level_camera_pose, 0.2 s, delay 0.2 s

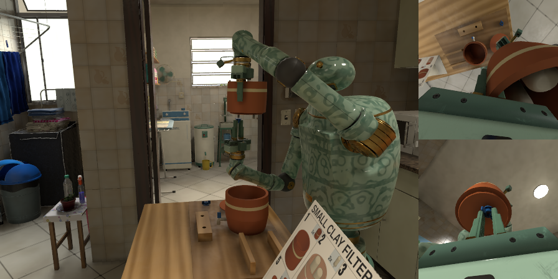R 120 153 1221, 4 -100 -1, -86 -3 -51, 17. L 122 46 1139, -3 100 -3, 41 4 91, 10. Base. Camera 540, 0 18 98, 100 2 0
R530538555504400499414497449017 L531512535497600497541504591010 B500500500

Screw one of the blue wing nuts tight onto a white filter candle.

R530537555504400499414497449000 L531510535498600500541501591000
